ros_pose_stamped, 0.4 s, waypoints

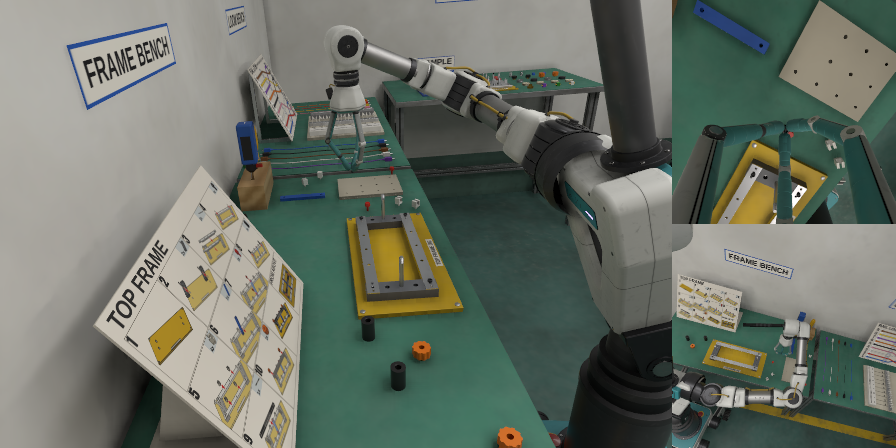R 529 -447 104, 0 -2 -100, -99 -11 0, 5, tips 0 -6 199, 8 5 199, -8 6 200. Base. Camera 444 651 510, 11 -88 -46, -99 -9 -7
pose: {position: {x: 0.5286, y: -0.4465, z: 0.1042}, orientation: {x: 0.744, y: -0.668, z: 0.006, w: 0.005}}
gripper: {position: 0.0047}
thumb: {thumb_x: 0.0000, thumb_y: -0.0065, thumb_z: 0.1992}
index: {index_x: 0.0083, index_y: 0.0051, index_z: 0.1994}
middle: {middle_x: -0.0082, middle_y: 0.0059, middle_z: 0.1996}
base: {forward: 0.0000, left: 0.0000, turn_left: 0.000}

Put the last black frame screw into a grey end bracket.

pose: {position: {x: 0.5111, y: -0.2920, z: 0.1042}, orientation: {x: 0.744, y: -0.668, z: 0.001, w: 0.003}}
gripper: {position: 0.0000}
thumb: {thumb_x: 0.0000, thumb_y: -0.0035, thumb_z: 0.1982}
index: {index_x: 0.0016, index_y: 0.0025, index_z: 0.1972}
middle: {middle_x: -0.0014, middle_y: 0.0030, middle_z: 0.1974}
base: {forward: 0.0000, left: -0.0001, turn_left: 0.000}
